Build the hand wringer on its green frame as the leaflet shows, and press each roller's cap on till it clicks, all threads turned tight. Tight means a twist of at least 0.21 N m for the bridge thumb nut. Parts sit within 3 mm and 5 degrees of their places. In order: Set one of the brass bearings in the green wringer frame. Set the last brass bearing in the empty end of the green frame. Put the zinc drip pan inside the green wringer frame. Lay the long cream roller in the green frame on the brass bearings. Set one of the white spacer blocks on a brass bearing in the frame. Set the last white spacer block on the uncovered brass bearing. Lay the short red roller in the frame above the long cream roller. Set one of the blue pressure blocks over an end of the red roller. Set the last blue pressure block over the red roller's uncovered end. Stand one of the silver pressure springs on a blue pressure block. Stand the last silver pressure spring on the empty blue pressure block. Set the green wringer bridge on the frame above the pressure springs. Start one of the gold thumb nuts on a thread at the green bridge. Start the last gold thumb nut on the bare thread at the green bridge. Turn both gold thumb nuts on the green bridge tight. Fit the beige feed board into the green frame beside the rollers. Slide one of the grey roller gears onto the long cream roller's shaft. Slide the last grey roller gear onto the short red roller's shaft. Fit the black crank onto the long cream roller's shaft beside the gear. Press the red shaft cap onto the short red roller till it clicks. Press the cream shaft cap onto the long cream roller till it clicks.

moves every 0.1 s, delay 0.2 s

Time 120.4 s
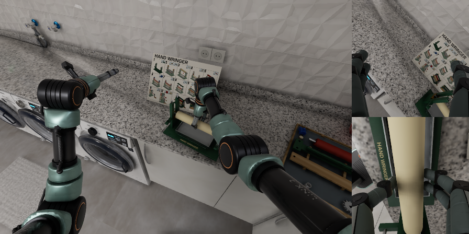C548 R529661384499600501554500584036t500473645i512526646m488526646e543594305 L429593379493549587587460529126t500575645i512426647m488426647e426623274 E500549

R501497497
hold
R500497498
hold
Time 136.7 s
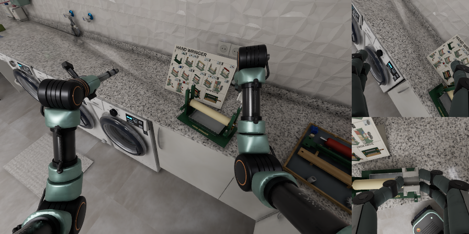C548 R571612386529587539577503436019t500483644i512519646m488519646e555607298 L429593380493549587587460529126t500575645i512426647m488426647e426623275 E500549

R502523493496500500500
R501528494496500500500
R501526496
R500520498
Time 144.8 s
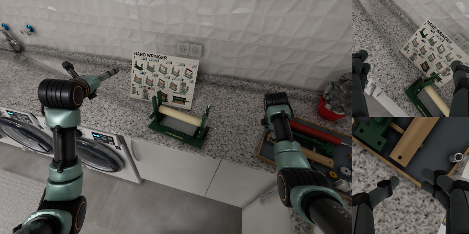C548 R615662369534594503511500401034t500474645i512525646m488525646e583611288 L429593380493549587587460529126t500575645i512426647m488426647e426622275 E500549

B530505420
B529504423
B528504425
B526504432
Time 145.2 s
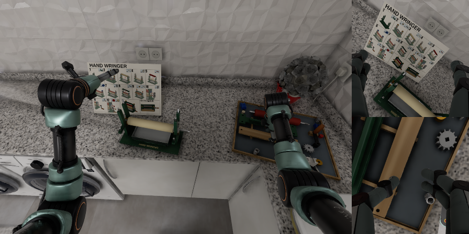C548 R615662369534594503511500401034t500474645i512525646m488525646e582611289 L429593380493549587587460529126t500575645i512426647m488426647e425622271 E500549

B523504438
B519503450
R499498498 B515503458
B511502471
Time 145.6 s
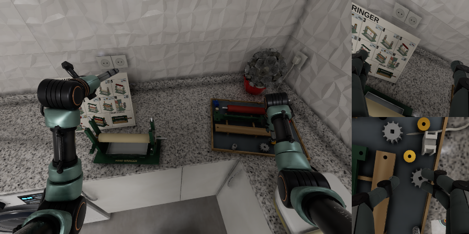C548 R615662369534594503511500401034t500474645i512525646m488525646e582611288 L429593379493549587587460529126t500575645i512426647m488426647e425622272 E500549

B506501482
hold
hold
hold
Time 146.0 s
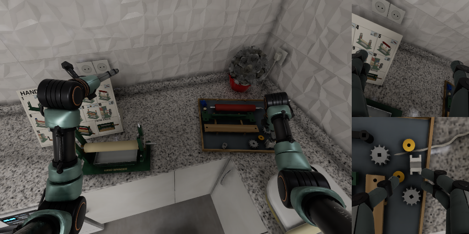C548 R615662369534594503511500401034t500474645i512525646m488525646e582611287 L429593379493549587587460529126t500575645i512426647m488426647e426623274 E500549

hold
hold
hold
hold
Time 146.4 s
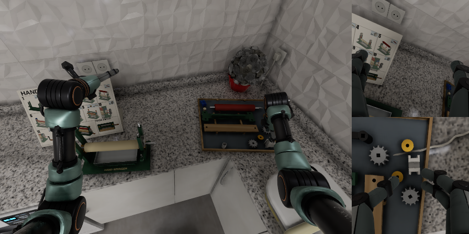C548 R615662369534594503510500401034t500474645i512525646m488525646e583611289 L429593380493549587587460529126t500575645i512426647m488426647e426623275 E500549

hold
hold
hold
R503504497
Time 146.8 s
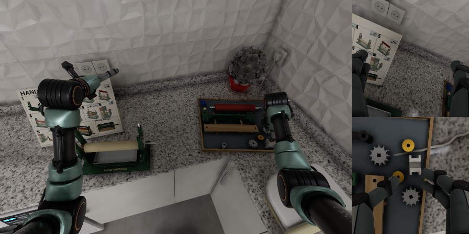C548 R615662369534594503511500401034t500474645i512525646m488525646e582611288 L429593380493549587587460529126t500575645i512426647m488426647e426623275 E500549

R506510496500501500500
R510517494
R512520494
R511520495501501500500
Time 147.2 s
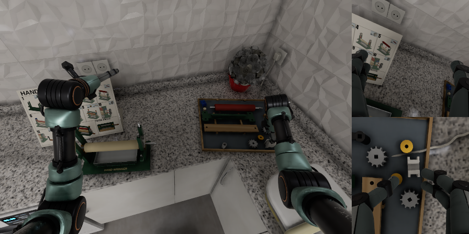C548 R618667368534594503510499400034t500474645i512525646m488525646e584611288 L429593380493549587587460529126t500575645i512426647m488426647e426623275 E500549

R508518497
R505514499
R504511499
hold
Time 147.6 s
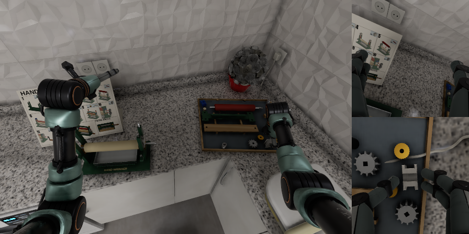C548 R621675368534594503509500400034t500474645i512525646m488525646e584611288 L429593380493549587587460529126t500575645i512426647m488426647e426623275 E500549

hold
R500499499
hold
hold
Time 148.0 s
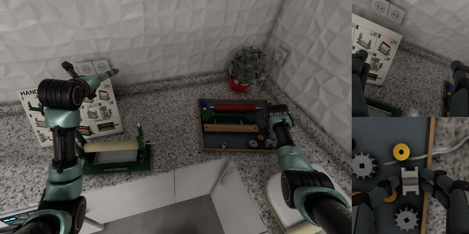C548 R621676367534594503509500400034t500474645i512525646m488525646e585611288 L429593380493549587587460529126t500575645i512426647m488426647e426623275 E500549

Rt500504500i500497500m500496500
Rt500511500i500489500m500489500
Rt500505499i500497500m500496499
Rt500502500i500499500m500498500
Rt500504499i500498499m500497499
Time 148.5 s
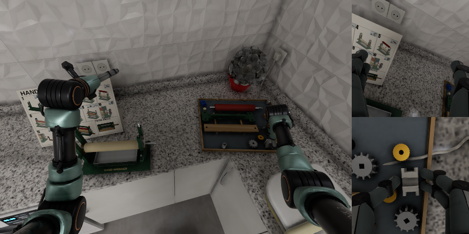C548 R622676367534594503509500400022t500480646i512519647m488519647e585611288 L429593380493549587587460529126t500575645i512426647m488426647e426623275 E500549

Rt500513496i500490497m500490497
Rt500520492i500484495m500484495
Rt500520491i500484494m500483494
R499497499t500520491
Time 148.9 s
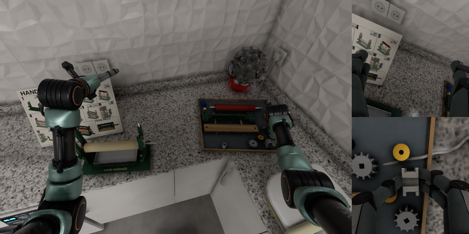C548 R621676367534594503509500400020t500481645i512519646m488519646e584611288 L429593380493549587587460529126t500575645i512426647m488426647e426623275 E500549

R499489499
R499479499
R497468500500499500500
R492461504500497500500
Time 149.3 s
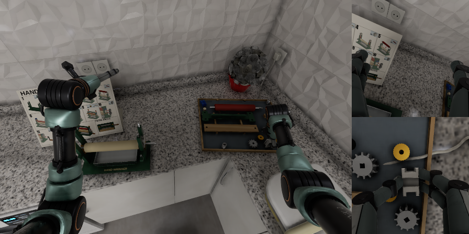C548 R621674368534594503509500400019t500482645i512518646m488518646e585611287 L429593380493549587587460529126t500575645i512426647m488426647e426623275 E500549

R479460514500492501500
R465463523500487502500
R455464528500484501500
R453464528501483501500
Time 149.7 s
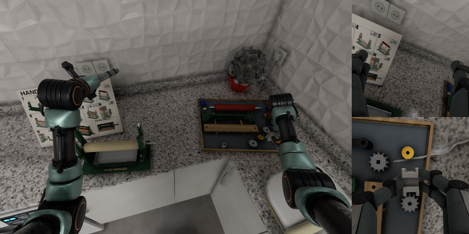C548 R615659372533594506517501401019t500482645i512518646m488518646e582610291 L429593380493549587587460529126t500575645i512426647m488426647e426623275 E500549

R452463527501483501500
R454462524502483500500
R457462520502484500500
R456460519502483500500
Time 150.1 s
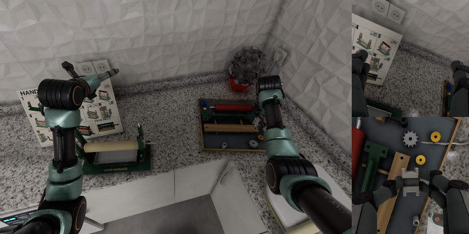C548 R596644384529595514540502408019t500482645i512518646m488518646e572605298 L429593380493549587587460529126t500575645i512426647m488426647e426623275 E500549

R456458517502483499500
R455456516502483499500
R457455513502484499500
R461458510502485498500
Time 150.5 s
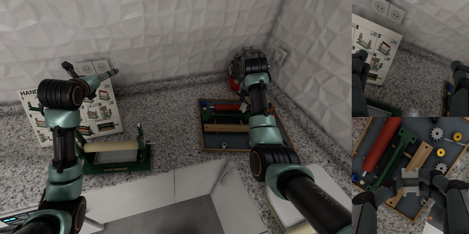C548 R575625393525594525563504423019t500482645i512518646m488518646e560599304 L429593380493549587587460529126t500575645i512426647m488426647e426623275 E500549

R470467507502488498500
R481478504502492499500
R492490501
hold
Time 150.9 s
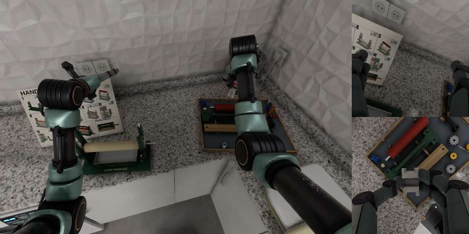C548 R563613397522592531575504434019t500482645i512518646m488518646e553594307 L429593380493549587587460529126t500575645i512426647m488426647e427623275 E500549

hold
hold
R500499498
hold
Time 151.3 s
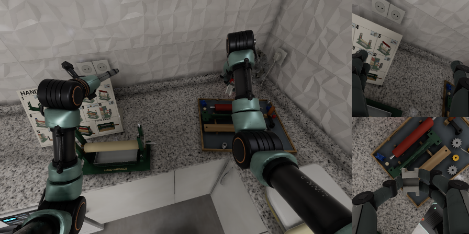C548 R562611397522592532576504436019t500482645i512518646m488518646e552593307 L429593380493549587587460529126t500575645i512426647m488426647e426623275 E500549

hold
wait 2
B499501503
B497504510
R500498497 B494508522
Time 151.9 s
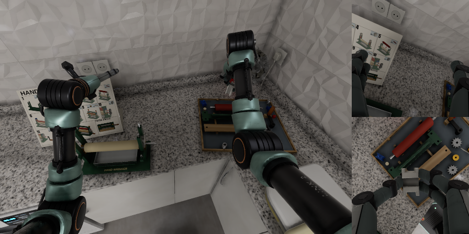C548 R562611397522592532576504435019t500482645i512518646m488518646e552593307 L429593380493549587587460529126t500575645i512426647m488426647e426623275 E500549

B491513535
B488517546
B485522556
B483525565
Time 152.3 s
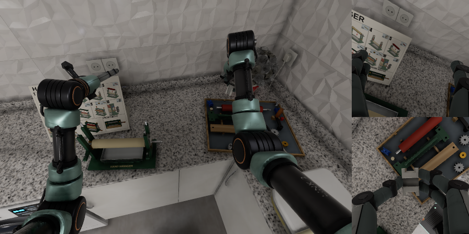C548 R561611397521592532576505435019t500482645i512518646m488518646e548594307 L428593379493549587587461529126t500575645i512426647m488426647e423623272 E500549

B481526571
B479528577
R500498498 B478528579
B478530583
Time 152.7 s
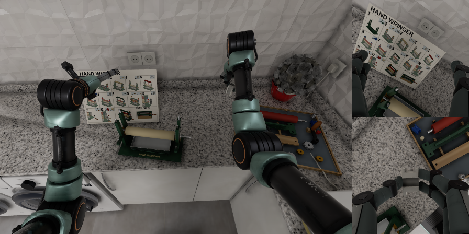C548 R562611397522592532576504435019t500482645i512518646m488518646e553594306 L429593379493549587587460529126t500575645i512426647m488426647e426623274 E500549

B478529581
B479529579
B480526573
B481525569
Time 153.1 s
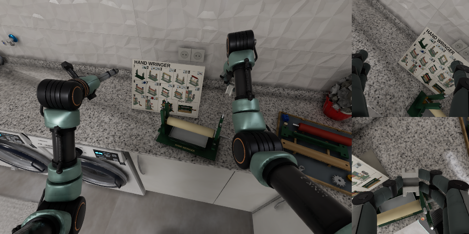C548 R562611397522592532576504435019t500482645i512518646m488518646e553593307 L429593379493549587587460529126t500575645i512426647m488426647e427623274 E500549

B484522560
B487518550
B490514540
B492511530
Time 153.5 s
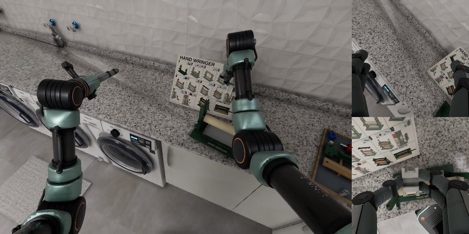C548 R562611397522592532576504435019t500482645i512518646m488518646e554593308 L429593380493549587587460529126t500575645i512426647m488426647e427623275 E500549

B496507517
hold
hold
hold
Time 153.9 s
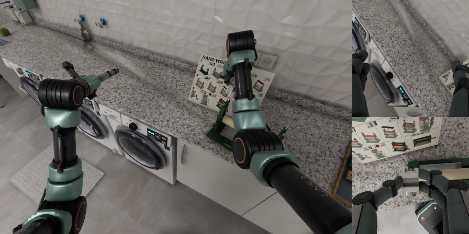C548 R562611397522592532576504435019t500482645i512518646m488518646e553593308 L429593380493549587587460529126t500575645i512426647m488426647e427623275 E500549

hold
hold
hold
hold
